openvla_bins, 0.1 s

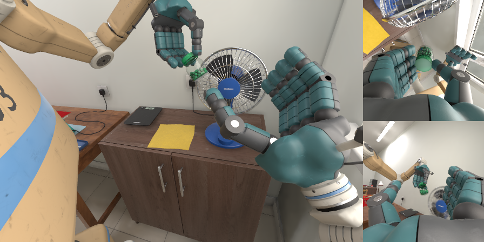R 130 -63 311, -41 -84 36, 91 -35 21, 125, tips 0 -77 180, 43 74 184, 14 74 184, -14 74 184, -43 74 184. L 20 -210 522, 38 93 2, 59 -22 -77, 40, tips 0 35 179, 43 -31 184, 14 -31 184, -14 -31 184, -43 -31 184. Camera 495, -9 -85 -52

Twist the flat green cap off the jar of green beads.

128 128 128 128 128 128 205 128 128 128 128 128 128 128 128 128 128 128 128 128 128 128 132 127 112 134 157 127 41 128 128 128 128 128 128 128 128 128 128 128 128 128 128 128
